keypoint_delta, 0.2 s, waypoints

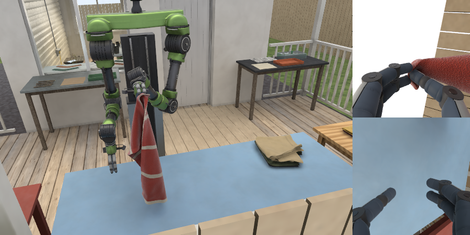R -390 911 1162, 12 87 -48, 21 -50 -84, 50, tips 0 -34 146, 12 33 147, -12 32 147. L -166 411 1044, 22 -24 -94, 6 97 -23, 0, tips 0 6 142, 12 -6 144, -12 -6 145. Base. Camera 1857, -2 45 89, 100 4 0

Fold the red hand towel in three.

R500500500499502504501498496t500500500i500500500m500500500 L509510492515528501515519498t500483490i500514493m500514493 B500500500
